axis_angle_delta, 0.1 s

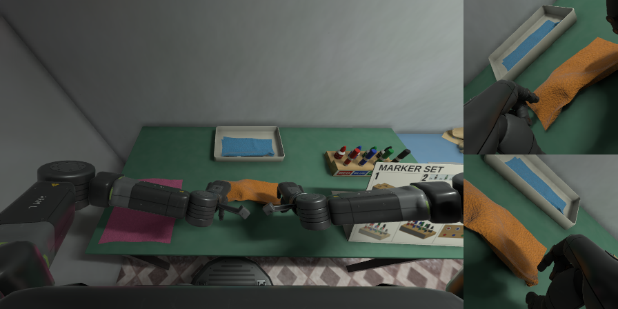R 329 -178 58, 0 0 -100, 100 3 0, 20, tips 15 22 124, 15 72 125, 6 43 74, -10 40 66, -22 39 59. L 331 22 61, 0 -7 -100, -97 22 -1, 69, tips 15 12 123, 15 -101 125, 6 -44 74, -10 -40 66, -21 -39 59. Base. Head 0 52. Camera 66 -1 677, 62 0 -79, 0 -100 0

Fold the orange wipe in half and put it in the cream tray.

right position: 0.3 -0.1 0.0; gripper: 1.8; thumb: 0.0 0.2 0.0; index: 0.0 -0.2 0.0; middle: 0.0 0.0 0.0; ring: 0.0 0.0 0.0; little: 0.0 0.0 0.0
left position: 0.3 0.0 0.0; gripper: 5.7; thumb: 0.0 -1.3 0.1; index: 0.0 0.7 0.0; middle: 0.0 0.0 0.0; ring: 0.0 0.0 0.0; little: 0.0 0.0 0.0
base: 0.0 0.0 0.0
